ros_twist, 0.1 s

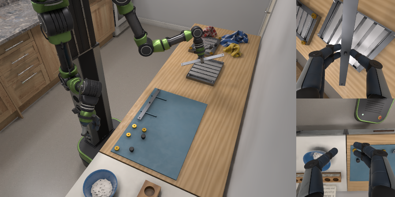R 343 -364 1035, 0 0 -100, -23 97 0, 39, tips 0 -28 145, 12 27 147, -12 27 147. L 491 573 998, 4 48 -88, 59 -72 -37, 19, tips 0 18 145, 12 -18 146, -12 -18 146. Base. Camera 956 -752 1904, -42 59 -69, 82 58 0

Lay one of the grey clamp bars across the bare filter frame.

right_twist: {linear: {x: 0.000, y: 0.000, z: 0.000}, angular: {x: 0.00, y: 0.00, z: 0.00}}
right_gripper: {position: 0.039}
right_thumb: {thumb_x: 0.000, thumb_y: 0.000, thumb_z: 0.000}
right_index: {index_x: 0.000, index_y: 0.000, index_z: 0.000}
right_middle: {middle_x: 0.000, middle_y: 0.000, middle_z: 0.000}
left_twist: {linear: {x: -0.066, y: 0.065, z: -0.032}, angular: {x: -0.47, y: -0.21, z: 1.08}}
left_gripper: {position: 0.004}
left_thumb: {thumb_x: 0.000, thumb_y: 0.000, thumb_z: 0.000}
left_index: {index_x: 0.000, index_y: 0.000, index_z: 0.000}
left_middle: {middle_x: 0.000, middle_y: 0.000, middle_z: 0.000}
cmd_vel: {linear: {x: 0.000, y: 0.000}, angular: {z: 0.00}}
